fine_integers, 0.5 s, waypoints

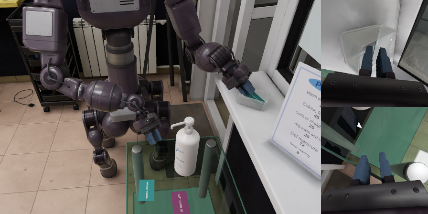R 534 98 702, 63 35 -69, 50 -87 1, 21. L 532 466 900, 49 59 -64, 42 49 77, 12. Camera 1250 -7 1480, -76 14 -64, 18 98 0
53433,9751,70218,-26268,-7079,-11373,2116,53221,46576,89997,9045,24558,11532,1177

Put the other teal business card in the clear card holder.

53504,9603,69921,-26337,-7101,-11366,2117,52446,45624,90741,9728,26316,8643,1177
